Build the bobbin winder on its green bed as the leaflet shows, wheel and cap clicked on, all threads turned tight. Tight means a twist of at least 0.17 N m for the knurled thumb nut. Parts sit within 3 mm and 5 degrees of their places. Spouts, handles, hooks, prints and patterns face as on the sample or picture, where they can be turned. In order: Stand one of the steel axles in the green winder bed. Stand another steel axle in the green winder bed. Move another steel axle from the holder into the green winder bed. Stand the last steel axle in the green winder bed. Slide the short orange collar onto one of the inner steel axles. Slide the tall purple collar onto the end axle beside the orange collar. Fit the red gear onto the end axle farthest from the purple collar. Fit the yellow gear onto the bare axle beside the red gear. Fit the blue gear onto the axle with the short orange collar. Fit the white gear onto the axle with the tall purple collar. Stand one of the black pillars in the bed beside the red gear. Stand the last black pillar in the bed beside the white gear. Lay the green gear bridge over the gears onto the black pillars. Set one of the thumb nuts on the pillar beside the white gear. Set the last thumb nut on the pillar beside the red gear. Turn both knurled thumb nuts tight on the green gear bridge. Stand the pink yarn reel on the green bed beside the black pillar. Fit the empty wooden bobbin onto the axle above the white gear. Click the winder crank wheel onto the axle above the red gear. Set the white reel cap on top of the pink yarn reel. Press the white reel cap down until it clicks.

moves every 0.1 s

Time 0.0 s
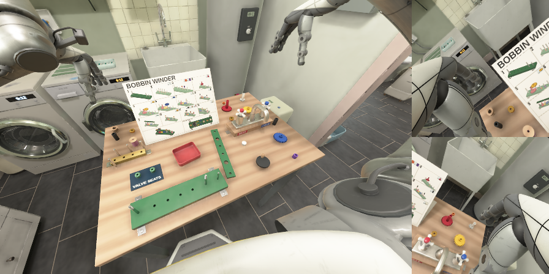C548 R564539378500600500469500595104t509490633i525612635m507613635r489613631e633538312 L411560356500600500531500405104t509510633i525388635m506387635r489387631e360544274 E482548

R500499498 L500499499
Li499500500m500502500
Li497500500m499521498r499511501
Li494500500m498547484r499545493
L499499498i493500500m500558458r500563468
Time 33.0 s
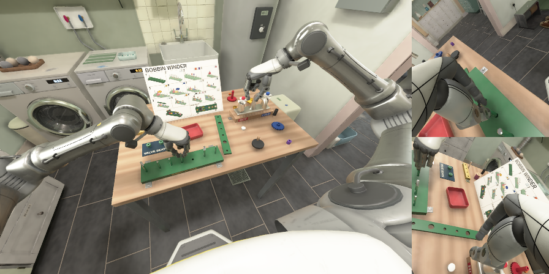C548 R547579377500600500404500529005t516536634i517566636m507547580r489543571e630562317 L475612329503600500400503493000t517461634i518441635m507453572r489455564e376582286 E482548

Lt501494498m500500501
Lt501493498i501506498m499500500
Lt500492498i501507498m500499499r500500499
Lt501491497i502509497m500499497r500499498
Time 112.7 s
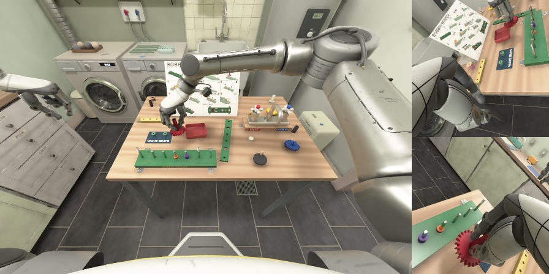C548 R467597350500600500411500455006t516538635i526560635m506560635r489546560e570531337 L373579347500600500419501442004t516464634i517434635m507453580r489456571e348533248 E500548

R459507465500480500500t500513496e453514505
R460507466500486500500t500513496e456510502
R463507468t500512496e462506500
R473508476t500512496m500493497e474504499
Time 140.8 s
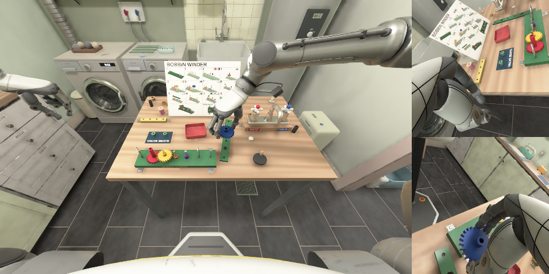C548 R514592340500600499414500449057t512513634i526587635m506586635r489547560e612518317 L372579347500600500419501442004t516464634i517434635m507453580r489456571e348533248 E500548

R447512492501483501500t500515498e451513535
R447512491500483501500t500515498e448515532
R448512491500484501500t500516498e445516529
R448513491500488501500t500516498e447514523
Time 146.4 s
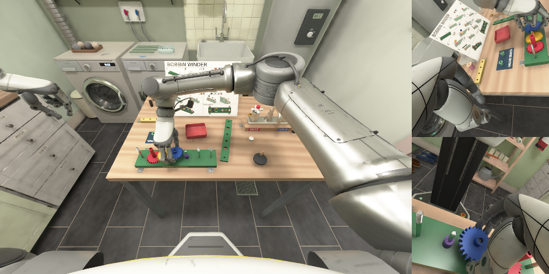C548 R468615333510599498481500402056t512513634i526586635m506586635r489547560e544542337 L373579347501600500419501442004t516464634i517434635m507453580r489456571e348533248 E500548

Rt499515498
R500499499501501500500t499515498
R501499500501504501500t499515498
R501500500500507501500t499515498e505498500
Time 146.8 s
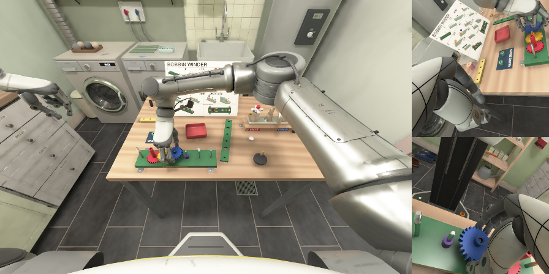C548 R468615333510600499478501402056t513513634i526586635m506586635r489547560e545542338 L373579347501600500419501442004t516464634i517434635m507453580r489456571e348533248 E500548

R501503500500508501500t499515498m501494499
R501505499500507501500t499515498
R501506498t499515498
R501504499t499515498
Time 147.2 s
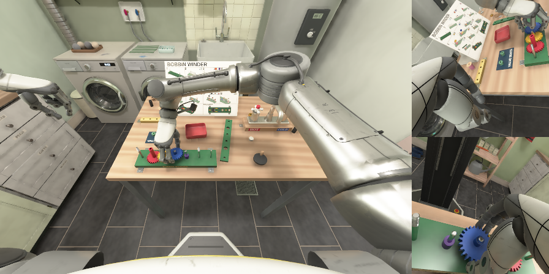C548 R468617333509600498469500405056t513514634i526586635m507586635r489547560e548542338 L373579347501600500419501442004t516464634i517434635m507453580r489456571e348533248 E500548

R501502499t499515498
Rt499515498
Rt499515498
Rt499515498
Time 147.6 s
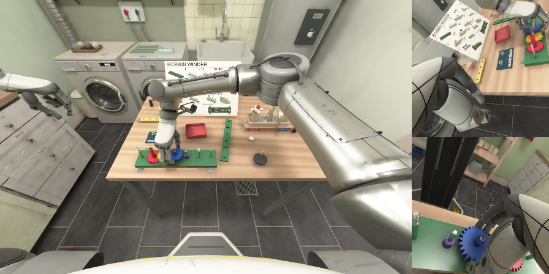C548 R468618333509600498469500405056t513514634i526586635m508586635r489547560e548543338 L373579347501600500419501442004t516464634i517434635m507453580r489456571e348533248 E500548

Rt499515498m499494499
R501499499500501500500t499508500i500496500m500497500
Rt500499500i500499500m501500500
Ri500501500m501500500
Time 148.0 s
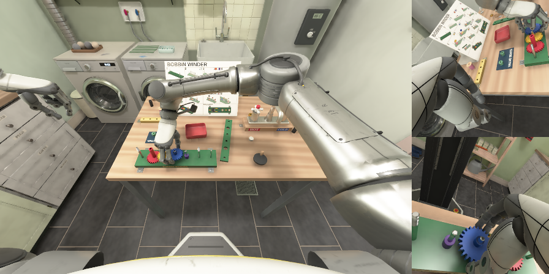C548 R468618333509600497469500405059t512512634i526587635m508587635r489547560e548542338 L373579347501600500419501442004t516464634i517434635m507453580r489456571e348533248 E500548

Rm500501500
R501495499500502500500t500501500i500501500
R501487499500505500500t500499500i500501500m500502500
R501474499501510501500t499496500i500505500m500505500
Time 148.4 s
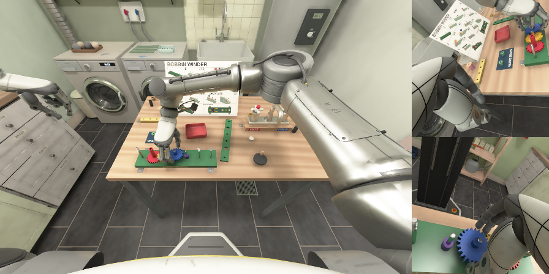C548 R468614333509600497464500407061t512511634i526588635m508588635r489547560e549541338 L373579347501600500419501442004t516464634i517434635m507453580r489456571e348533248 E500548

R501461499501516501500i500505500m500506500r500498505e517471498
R503451501500521501500t500498500m499504500r500497507e523464496
R506447503500523501500r500497507e527463494
R513449508500524501500i500501500r500499506e532466492
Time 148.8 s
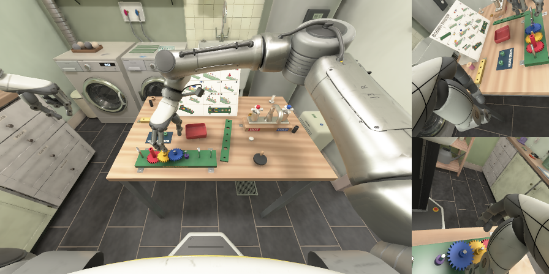C548 R469595334506600496438501422068t512508634i526593635m507593635r489543568e559527337 L373579347501600500419501442004t516464634i517434635m507453580r489456571e348533248 E500548

R522454514500524501500e537467489
R532464521500524501500e541474488
R539476527500524501500r500500501e544481487
R543488531500524500500e543488486
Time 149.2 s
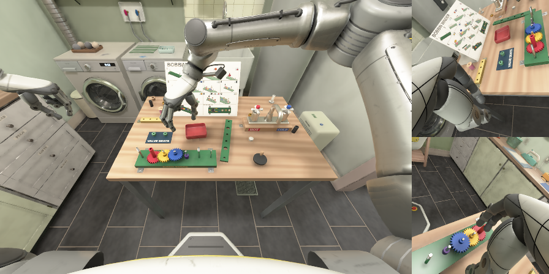C548 R482582344503600494415500448069t512508634i526593635m507593635r489543571e577515331 L373579347501600500419501442004t516464634i517434635m507453580r489456571e348533248 E500548

R544494532501524500500e541492485
R545498532501524500500e538494485
R545499531501523500500e535493484
R545499532501523500500e531493483
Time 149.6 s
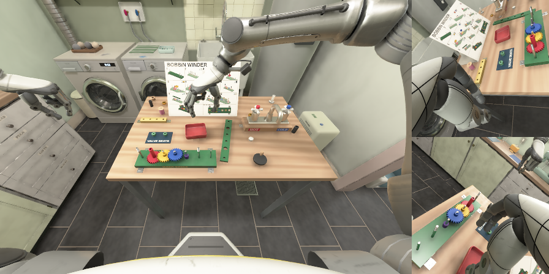C548 R500581358501600494402500480069t512508634i526593635m507593635r489543571e594511324 L372579347501600500419501442004t516464634i517434635m507453580r489456571e348533248 E500548

R545499531501524500500e528494483
R545499532501524500500e524494484
R544499532501523500500e521494485
R544500532502523500500e518495486
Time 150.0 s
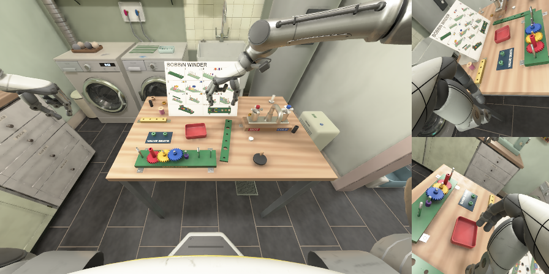C548 R518581372499600495401500514069t512508634i526593635m507593635r489543571e605509317 L372579347501600500419501442004t516464634i517434635m507453580r489456571e348533248 E500548

R544500531502524499500e515493486
R545499531501524499500e511493488
R545498531501524499500e508493490
R545499532501524499500e505493492
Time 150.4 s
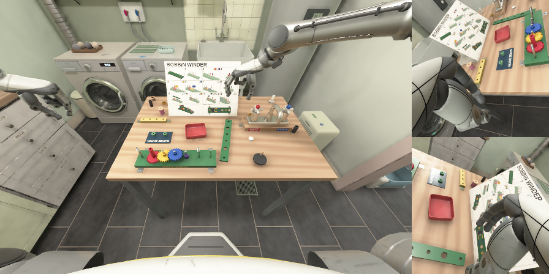C548 R536581386498600496412500548069t512508634i526593635m507593635r489543571e611506311 L372579347501600500419501442004t516464634i517434635m507453580r489456571e348533248 E500548

R544499532502524499500e502493494
R544499532502524499500e499493496
R544500532501524499500e495493499
R544499532501524499500e492493502
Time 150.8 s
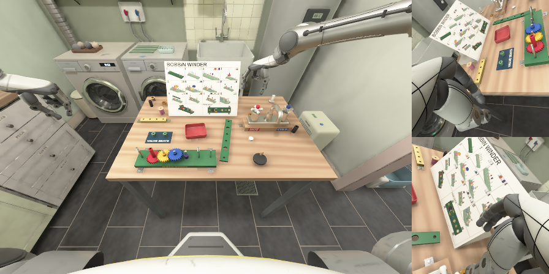C548 R554581400497600498434500575069t512508634i526593635m507593635r489543571e612503309 L372579347501600500419501442004t516464634i517434635m507453580r489456571e348533248 E500548

R544499532501524498500e489494505
R544499533501524498500e486495507
R544499533501524498500e485499510
R543502532502524498500e491508512
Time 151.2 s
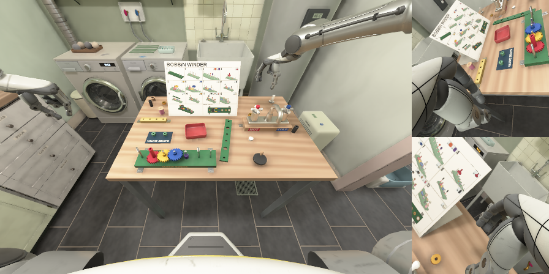C548 R572581414498600499463501593069t512508634i526593635m507593635r489543571e608501311 L372579347501600500419501442004t516464634i517434635m507453580r489456571e348533248 E500548

R543507532502524498500e497519514
R540517529501523499500e498526517
R535528526501522499500e496531519
R525539519501517499500e495532519
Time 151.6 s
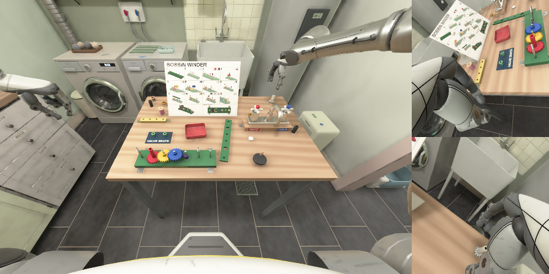C548 R587589426499600500494500600069t512508634i526593635m507593635r489543571e607510316 L372579347500600500419501442004t516464634i517434635m507453580r489456571e348533248 E500548

R515545512
R507541506501502499500
R503532501
R501519499e500516506
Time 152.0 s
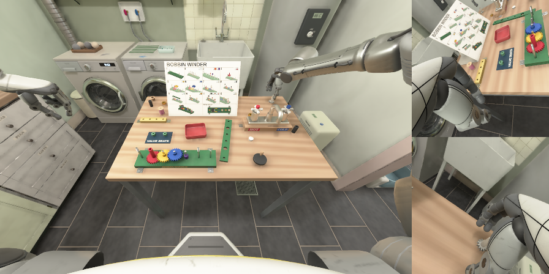C548 R591605428500600500499500600069t512508634i526593635m507593635r489543571e607520321 L372579347501600500419501442004t516464634i517434635m507453580r489456571e348533248 E500548

hold
hold
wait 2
R500500499
hold
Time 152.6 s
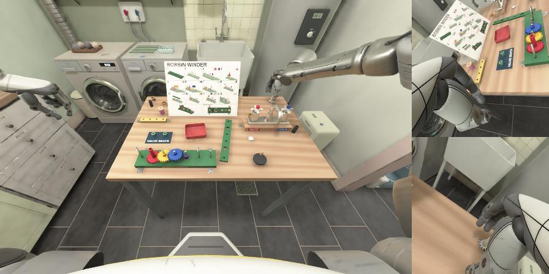C548 R590606428500600500499500600069t512508634i526593635m507593635r489543571e607522321 L372579347501600500419501442004t516464634i517434635m507453580r489456571e348533248 E500548

R500500498
R500500498
hold
hold
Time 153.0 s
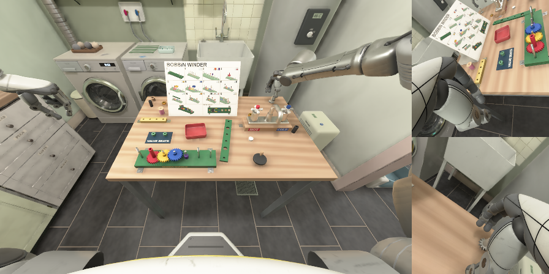C548 R590606428500600500499500600069t512508634i526593635m507593635r489543571e607522321 L372579347501600500419501442004t516464634i517434635m507453580r489456571e348533248 E500548

B503497500
B512488500
B523477500
B531470500
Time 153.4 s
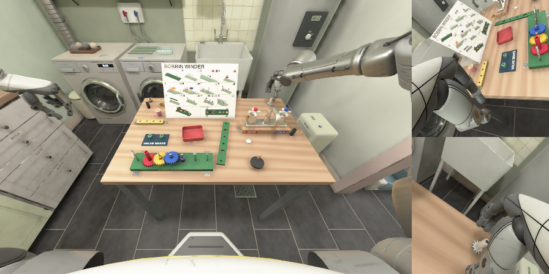C548 R591606429500600501499499600069t512508634i526593635m507593635r489543571e607523321 L373579348501600501419501442004t516464634i517434635m507453580r489456571e347534248 E500548

B531470500
R501500500 B524477500
B512489500
hold
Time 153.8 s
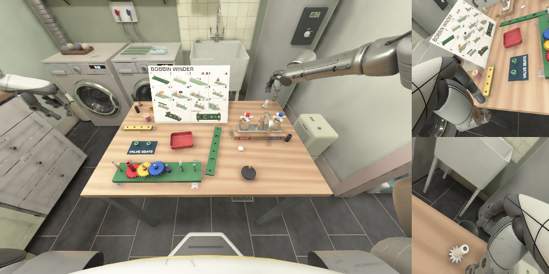C548 R590607427499600500499500600069t512508634i526593635m507593635r489543571e606522320 L372579346500600500419500442004t516464634i517434635m507453580r489456571e346532246 E500548

hold
hold
hold
hold
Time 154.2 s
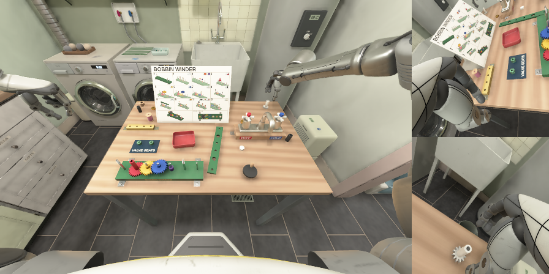C548 R590607428500600500499500600069t512508634i526593635m507593635r489543571e607522322 L372579347501600500419501442004t516464634i517434635m507453580r489456571e348533248 E500548

hold
hold
hold
hold
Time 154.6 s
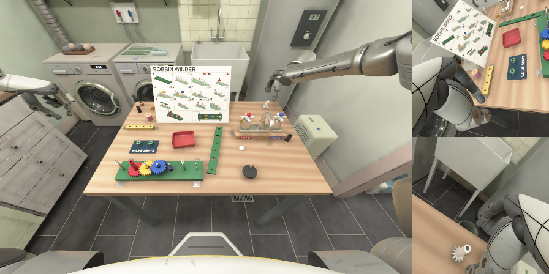C548 R590606428500600500499500600069t512508634i526593635m507593635r489543571e607522322 L372579347501600500419501442004t516464634i517434635m507453580r489456571e348533248 E500548

hold
Rt501504500i500497500m500497500
Rt501507500i500494500m500493500
Rt502510500i500490500m500490500
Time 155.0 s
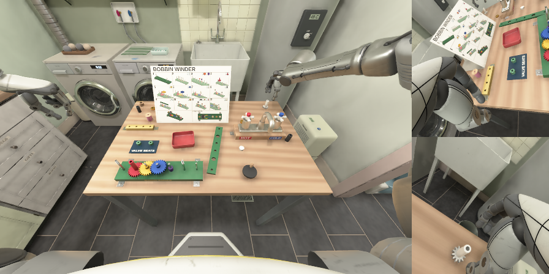C548 R590606428500600500499500600060t512513634i526589635m507589635r489543571e607522321 L372579347501600500419501442004t516464634i517434635m507453580r489456571e348533248 E500548

Rt502511501i500489500m500489500
Rt502510501i500489500m500489500
Rt501509500i500489500m500489500
Rt502509500i500495500m500495500
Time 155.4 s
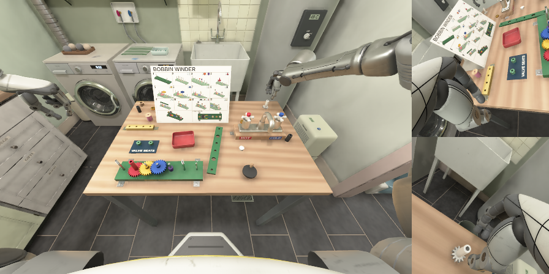C548 R590606428500600500499500600034t514525634i526575636m507575636r489543571e607522321 L372579347501600500419501442004t516464634i517434635m507453580r489456571e348533248 E500548

Rt501504500i500494500m500495500
Rt501503500m500497500
Ri500498499m500498499
R500504499t501507498i499496499m500496498r500500499
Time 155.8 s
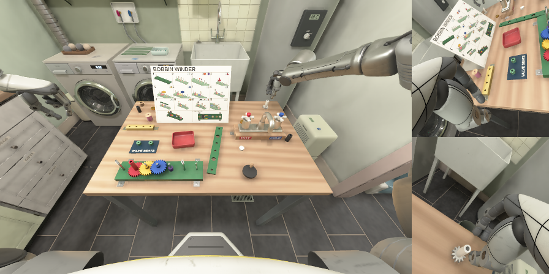C548 R590606428500600500499500600026t515529634i526571635m507571635r489543571e607522321 L372579347501600500419501442004t516464634i517434635m507453580r489456571e348533248 E500548

R500509499t500501500i500499500m500499500r500500501
R500518500t500505499i500497500m500498500r500500499
R501524500t500508498i500496499m500496499r500500497
R501528499t500499500i500501500m500501500r500500501
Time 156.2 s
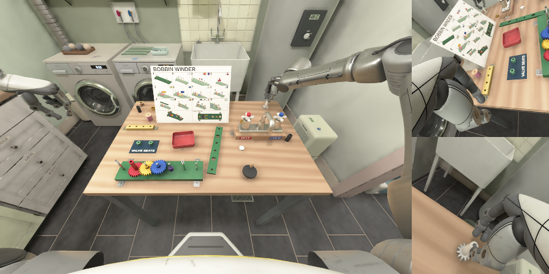C548 R590615429500600500499500600014t516537633i525567634m507568634r489543569e606526323 L372579347501600500419501442004t516464634i517434635m507453580r489456571e348533248 E500548

R501526499500500500500t499496501m500502501r500500502e500523505
R500520498e502522504
R501514498e500515503
R501506498
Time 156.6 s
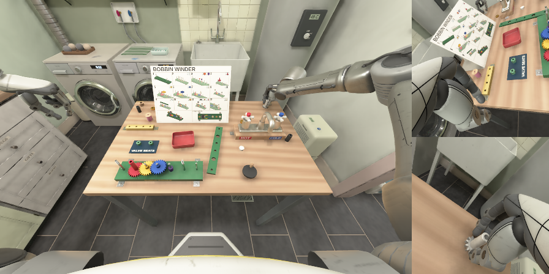C548 R590623429500600500499500600023t515531634i526570635m507570635r489543572e607533324 L372579347501600500419501442004t516464634i517434635m507453580r489456571e348533248 E500548

hold
R500499499
hold
Rt500502500i500499500m500498500
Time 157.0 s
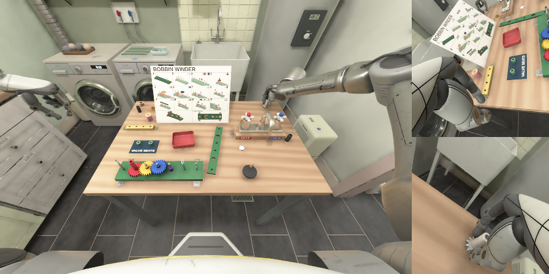C548 R590623429500600500499500600023t515531634i526570635m507570635r489543572e607534324 L372579347501600500419501442004t516464634i517434635m507453580r489456571e348533248 E500548

Rt501505500i500496500m500495500
Rm500495500
Rt501504500i500496500m500495500
Rt501504500i500496500m500495500
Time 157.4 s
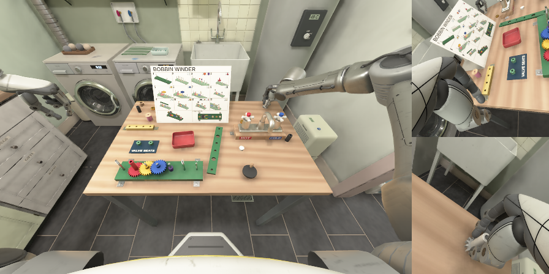C548 R590623429500600500499500600013t516536634i526566635m507565636r489543572e607534324 L372579347501600500419501442004t516464634i517434635m507453580r489456571e348533248 E500548

Ri500496500m500495500
R501498498t500501500i500496500m500497499
R500491498500498500500t500499500i500496500m500500499
R499481498500495500500t500499500i500496500
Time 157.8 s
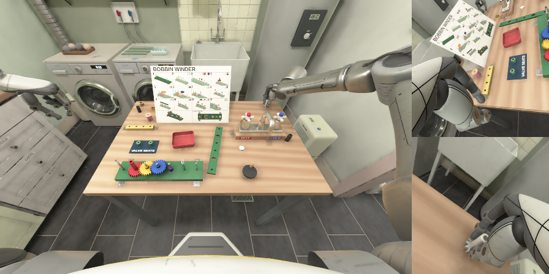C548 R590621429500600500497500600010t516536635i526561635m507563635r489543572e607533324 L372579347501600500419501442004t516464634i517434635m507453580r489456571e348533248 E500548

R496466495500490500500i500495500
R490457491500487500500t500504499i500499500m500499500
R480456485500485500500t501509498i499499499m500497499r500500498e508478488
R470461479500484500500t501513496i499498498m500495498r500500497e506477489
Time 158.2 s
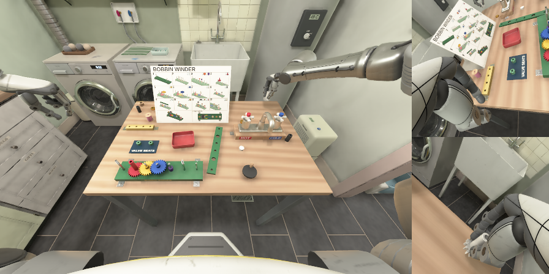C548 R584604425500600501478500598008t516538634i526561636m507562635r489544571e611525320 L372579347501600500419501442004t516464634i517434635m507453580r489456571e348533248 E500548

R461473474499484500500t501511497i498495498r500500497e505482490
R455485470499484501500t501510497i498494498m500495498r500500497e503487493
R453494469499484501500t500509497r500500497e501490495
R452498468499484501500t500509497r500500497e499493498
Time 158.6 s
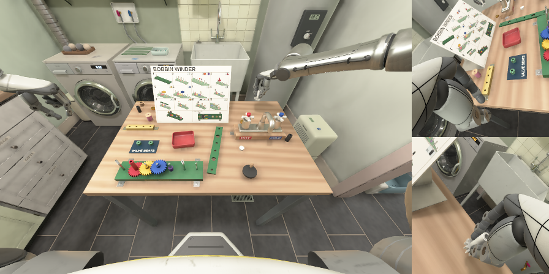C548 R565599413500600500456500590007t517538634i525561636m507562635r489544567e613518316 L372579347501600500419501442004t516464634i517434635m507453580r489456571e348533248 E500548

R453499468500484500500t500509497r500500497e497494500
R453500467500483500500t500510497r500501497e496496501
R452500467499483501500t500510497r500501497e494498504
R452500468499484501500t500510497r500501497e491498506
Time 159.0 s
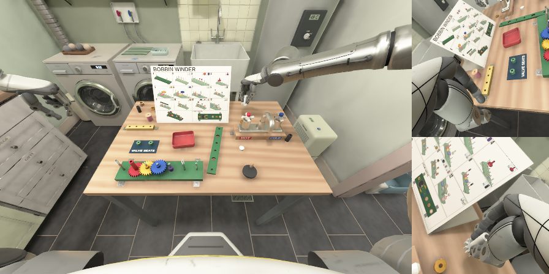C548 R546598400500600500436500577007t517538634i525561635m507562635r489545563e612515315 L372579347501600500419501442004t516464634i517434635m507453580r489456571e348533248 E500548

R452501468499484501500t500510497e489498507
R452501467499483500500t500510497m499496498r500501498
R454500465500483500500t500510497
R456500464500484501500t500509497r500502499
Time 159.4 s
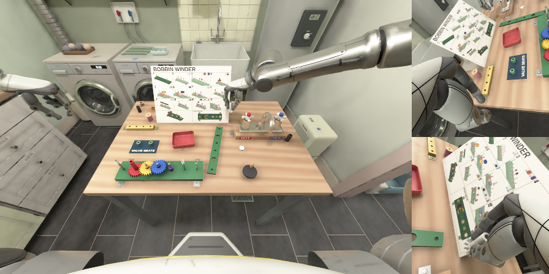C548 R526599387501600500420500560007t517538634i525561635m506561634r489546561e608513317 L372579347501600500419501442004t516464634i517434635m507453580r489456571e348533248 E500548

R457500462500484501500t500509497e486498508
R459501461499484501500t500509497e485497508
R460501459499484501500t500509498e484496508
R462501457499484500500t499509498
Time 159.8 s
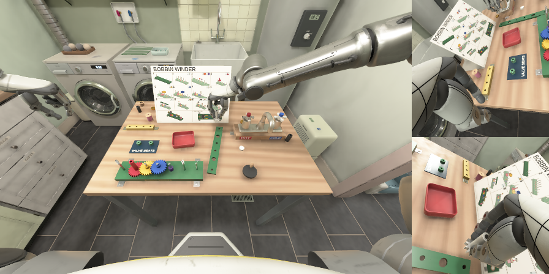C548 R509599371500600500408500540007t517538634i525561635m506561634r489547560e603512320 L372579347501600500419501442004t516464634i517434635m507453580r489456571e348533248 E500548

R463501456500484500500t499509497
R464501456500484501500t499510497
R464502456499484501500t499510497
R464502456499484500500t499509497e475499511
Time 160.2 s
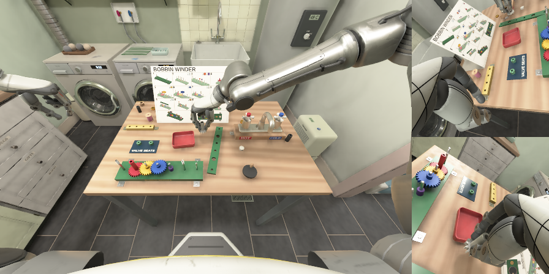C548 R494600353500600500402500518007t517538634i525561635m506561634r489547560e596511324 L372579347500600500419501442004t516464634i517434635m507453580r489456571e348533248 E500548

R464502456500484500500t499508498i500495498m500497499e471498511
R463501456500484501500t498506498m500498499e470499511
R464501455499484501500t498506498
R465502456499485500500t498506498i499496499
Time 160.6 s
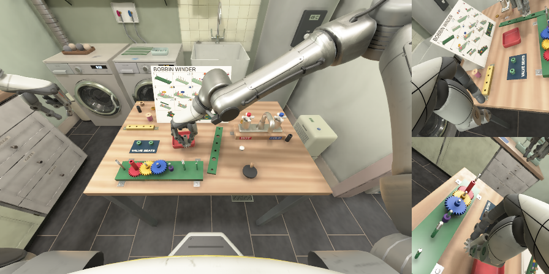C548 R479601335501600500400501495007t516538634i526560635m506561634r489547560e584510328 L373579347501600500419501442004t516464634i517434635m507453580r489456571e348533248 E500548

R467503458500490500500t498507498i499497499m500498500
R469505461500496501500t498507498
R476506469t498507498
R485506480t498508497i499495498m500497498
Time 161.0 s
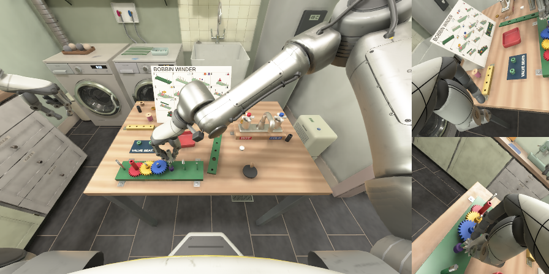C548 R467603321501600500401501489007t516538634i526561635m506562635r489547560e573515332 L373579347501600500419501442004t516464634i517434635m507453580r489456571e348533248 E500548

R494504490t498509497m500496498
Rt498506498i499496499m500498499
R501500499t498506499
Rt498506498
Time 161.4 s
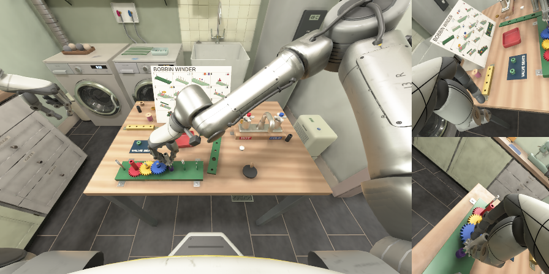C548 R466604319500600500401500489007t516538634i526561635m506561635r489547560e571518333 L373579347501600500419501442004t516464634i517434635m507453580r489456571e348533248 E500548

Rt498507498
Rt498507498
R502499499t498506498
Rt497506498
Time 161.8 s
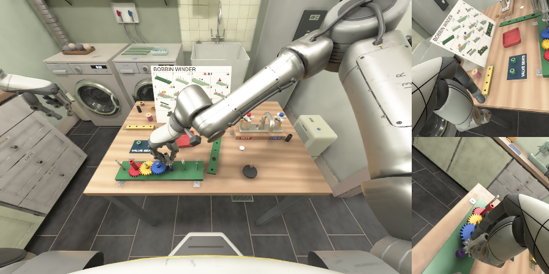C548 R466604319500600500401500489007t516538634i526561635m506561635r489547560e571518333 L373579347501600500419501442004t516464634i517434635m507453580r489456571e348533248 E500548

R502499499t497506498
Rt497507498
Rt497507498
Rt497507498
R501500498501500502500t497506498
R502502498501500506500t497506498
